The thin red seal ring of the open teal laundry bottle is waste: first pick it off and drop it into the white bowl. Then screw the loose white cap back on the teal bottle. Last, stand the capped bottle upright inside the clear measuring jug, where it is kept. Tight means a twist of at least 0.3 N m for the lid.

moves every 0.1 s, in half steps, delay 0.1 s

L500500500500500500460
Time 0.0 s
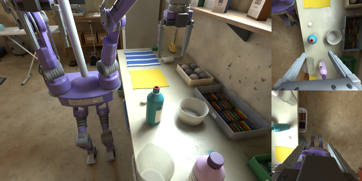C537 R431545364500600500401500484080e382538425 L531557374500600500599500516080e471539439

L496512501500494500460
L491530504500486500460
L485550508500478500469
L480568511500470500500
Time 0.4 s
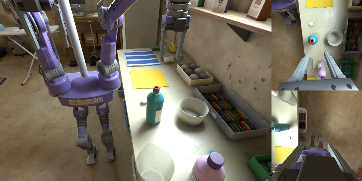C537 R431545364500600500401500484080e382538425 L529563375500600500597500526038e465535444

L476580512500466500500
L476584512500464500500
L478582509500464500500
L479576509500468500500
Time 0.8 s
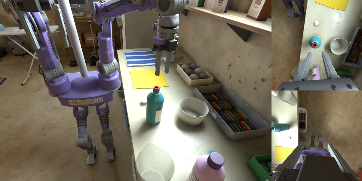C537 R431545364500600500401500484080e382538425 L524582377500600500586500551035e456532453

L485560508500476500500
L491540504500486500500
L496522501500492502500
hold
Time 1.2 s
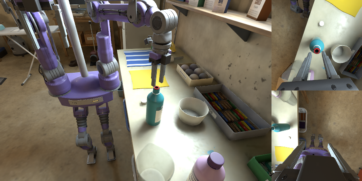C537 R431545364500600500401500484080e382538425 L522591378500600500579500562035e453531456

L500502500500500500500
hold
hold
hold
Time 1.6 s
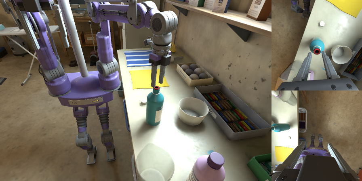C537 R431545364500600500401500484080e382538425 L522592378500600500578500562035e453531456

L500510500
L500520502
L500522502
L500518502
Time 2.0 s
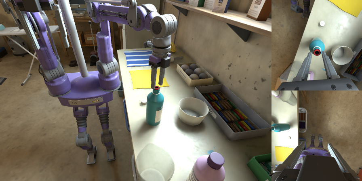C537 R431545364500600500401500484080e382538425 L522595378500600500579500562035e453531456

L500512500
L500504500
hold
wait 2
L500500500500500500497
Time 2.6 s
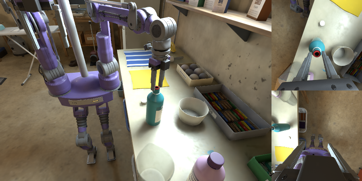C537 R431545364500600500401500484080e382538425 L522597379500600500579500562035e453531456

L502500500500500500496
hold
L500500500500500500497
hold
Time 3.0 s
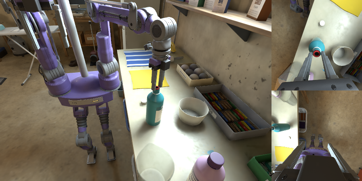C537 R431545364500600500401500484080e382538425 L522597378500600500579500562029e453531456

L500500500500500500497
hold
hold
L500500500500500500496
L500500500500500500508
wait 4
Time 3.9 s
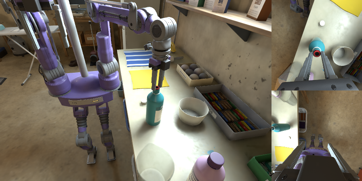C537 R431545364500600500401500484080e382538425 L522597378500600500579500562029e453531456

L500500500500500500510
L500500500500500500505
hold
hold
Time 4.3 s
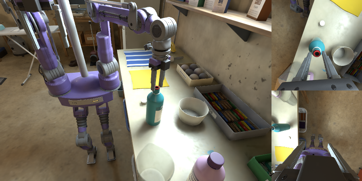C537 R431545364500600500401500484080e382538425 L522597378500600500579500562034e453531456

L500498500
hold
hold
hold
L500500500500500500497
L500500500500500500496
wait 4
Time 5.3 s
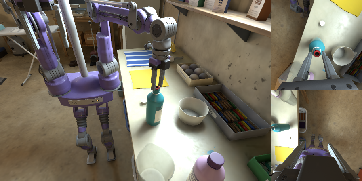C537 R431545364500600500401500484080e382538425 L522596378500600500579500562034e453531456

hold
L500500500500500500497
hold
L500500500500500500497
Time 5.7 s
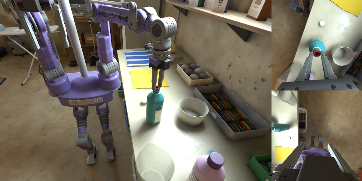C537 R431545364500600500401500484080e382538425 L522596378500600500579500562027e453531456

hold
hold
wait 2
L500482500500498500500
L506470501500494500500
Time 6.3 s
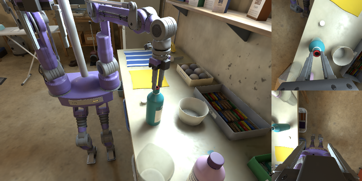C537 R431545364500600500401500484080e382538425 L522595378500600500578500562025e453531456

L534482504500484500500
L565502507500472500500
L586522509500466500500
L593534509500464500500
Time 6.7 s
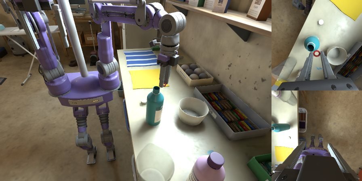C537 R431545364500600500401500484080e382538425 L535595380500600500565500576025e459533451

L593538511500462500500
L593540511502464500500
L591548510501466498500
L587556511500466498500
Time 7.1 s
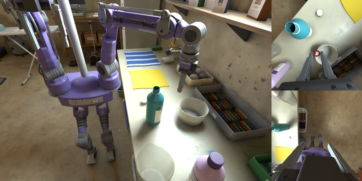C537 R431545364500600500401500484080e382538425 L555604382500600500542500591025e471537444

L578564508500466500500
L567572507500470500500
L553582506500474498500
L540590505500476498500
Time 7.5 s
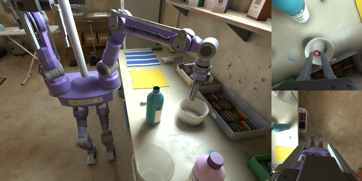C537 R431545364500600500401500484080e382538425 L570620384500600500519500598025e483543439

L526592504500482500500
L513586501500488500500
L504566499500492500500
L500542500500494500500
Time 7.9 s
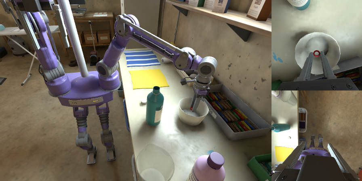C537 R431545364500600500401500484080e382538425 L574639385500600500509500600025e489547436

L500520500
hold
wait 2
L498500500500500500530
hold
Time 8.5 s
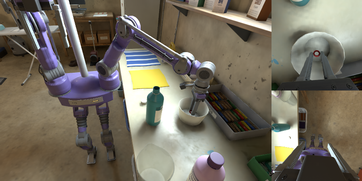C537 R431545364500600500401500484080e382538425 L574641385500600500507500600025e489547435

L500500500
hold
hold
hold
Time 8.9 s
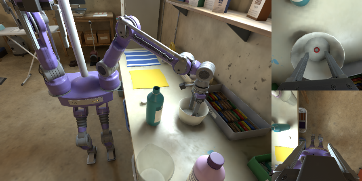C537 R431545364500600500401500484080e382538425 L574641385500600500507500600055e489547435

L500488500500498500500
L498466500500494500500
L485448508500486500500
L463438519500478500500
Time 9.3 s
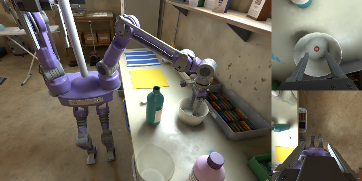C537 R431545364500600500401500484080e382538425 L573635385500600500502500600055e487545437

L441444528500470500500
L422466537500466500500
L413486541500466500500
L411496541500468500500
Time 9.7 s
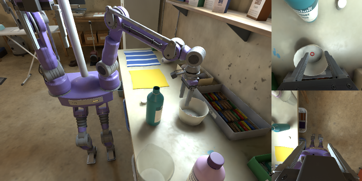C537 R431545364500600500401500484080e382538425 L557626393500600500477500597055e471536445

L409500542500468500500
L409500542500468502500
L409500542500468502500
L409500542500466502500
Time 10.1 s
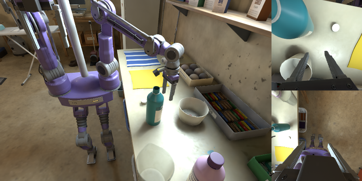C537 R431545364500600500401500484080e382538425 L536626402500600499454501589055e454531456

L411504541500466502500
L411510541500468502500
L420524537502470500500
L437544529502474500500
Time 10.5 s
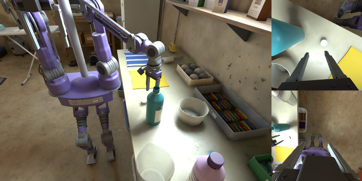C537 R431545364500600500401500484080e382538425 L517629411501600500433500574055e438531468

L459552518500480502500
L483544508500488502500
L498530500
hold
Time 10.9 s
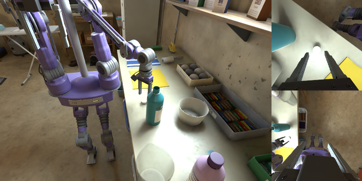C537 R431545364500600500401500484080e382538425 L512638413500600500426500567055e438531469

hold
hold
L500500502
hold
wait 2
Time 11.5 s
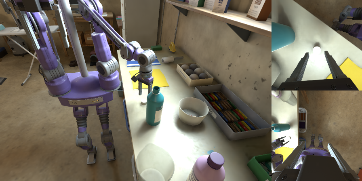C537 R431545364500600500401500484080e382538425 L512639413500600500426500567055e439531468

L498516499
L498532499
L500538500498500500500
L500536500
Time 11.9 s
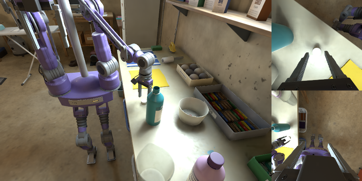C537 R431545364500600500401500484080e382538425 L511644413500600500426500567055e442531466

L500530500
L498524500
L500514500
L500504500
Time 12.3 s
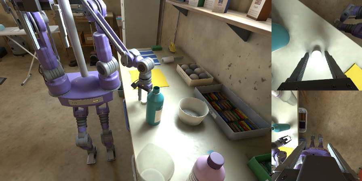C537 R431545364500600500401500484080e382538425 L511650413500600500426500567055e445531463

hold
hold
L500500500500500500465
hold
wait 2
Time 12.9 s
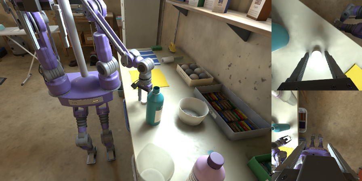C537 R431545364500600500401500484080e382538425 L511650413500600500426500567043e445531463

hold
hold
R511508502497496497500 L500486500500498500500
R528520506490492492500 L500464500500494500500
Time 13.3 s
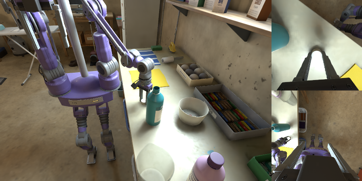C537 R431545364500600500401500484080e380537427 L511649413500600500426500567035e444531464

R546536514483486488500 L500438502500488500500
R562550520476478483500 L500416502500484500500
R573558522473476480500 L500404500500482500500
R579560521472474478500 L498398499500480500500
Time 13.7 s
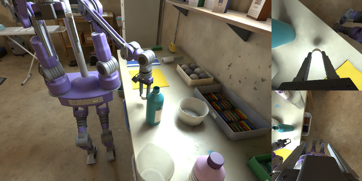C537 R443554367512598486405507470080e367532441 L512634413500600500420500560035e435532471

R583560520472474478500 L499396496500480500500
R581558522470474478500 L503396493500478500500
R581558522470474476500 L505398486500476500500
R581558522472474476500 L506400480500472500500
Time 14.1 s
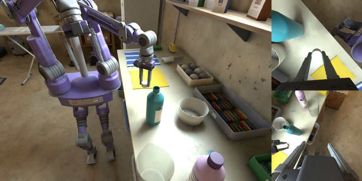C537 R461568372532590469415513450080e356531449 L512611412500600500411500546035e430533475

R582558524472474478500 L510408465500468500500
R582556524472474478500 L518418444500464500500
R582556524472474478500 L523440425500462500500
R582556524470474478500 L529468411500460500500
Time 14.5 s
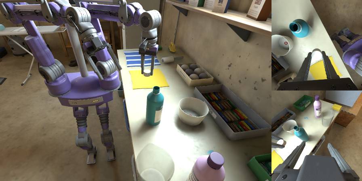C537 R479581377553574459429514431080e352531449 L515591403500600500402500522035e438531470

R582556524470474478500 L529490405500460500500
R582556526473474480500 L528502407500462500500
R579554523475474479500 L522510425498470500500
R576550517475476481500 L514518454498480499500
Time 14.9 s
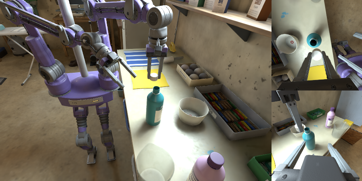C537 R497594383572554457446507416080e360531445 L521589383500600501400500492035e452531458

R562540510480482486500 L507518478498490499500
R545528500488488491500
R526516496495494495500
R509506496
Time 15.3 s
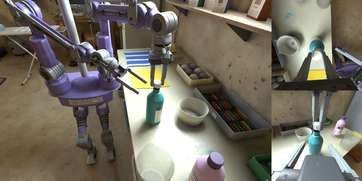C537 R509602384582541460457500410080e371532440 L522592378500600500401500486035e453531456

hold
R500500500
hold
hold
hold
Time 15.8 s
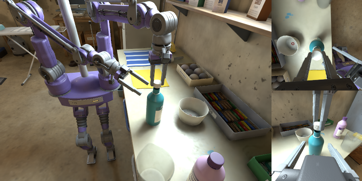C537 R510602384582541461457500410080e372532440 L522592378500600500401500486035e453531456

R519508492
R539516483
R550520476
R552522476
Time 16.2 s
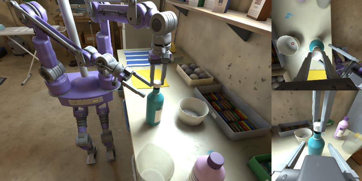C537 R517605381582541461457500410080e380534437 L522592378500600500401500486035e453531456

R544528479
R533532484
R519530492
R508526498
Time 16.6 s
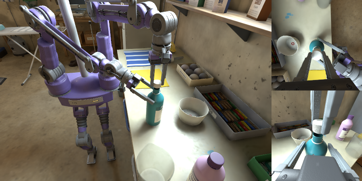C537 R524611377582541461457500410080e389537433 L522592378500600500401500486035e453531456

R502516500
hold
hold
hold
R500500500500500500460 L500502500
